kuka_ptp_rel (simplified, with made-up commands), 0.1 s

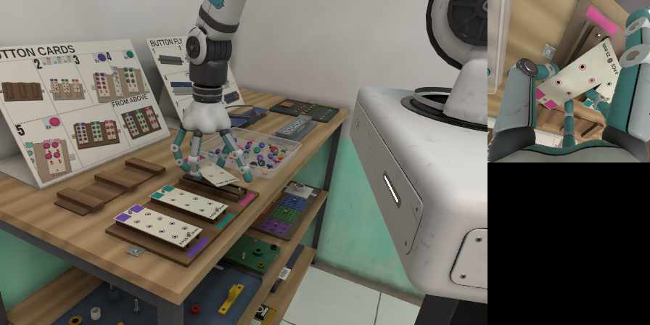R joints 39 39 116 0 26 -85, 418 -288 57, -1 0 -100, 69 72 0, 63, tips 0 -39 147, 106 -34 134, 23 32 146, -23 32 146, -109 -36 132. Torso joints 780. Base. Camera 264 410 393, 9 -91 -41, -99 -13 8

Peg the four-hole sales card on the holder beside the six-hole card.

PTP_REL {A1 -0.05, A2 0.03, A3 0.11, A4 -0.13, A5 -0.10, A6 -3.55}
GRIP(48.0)
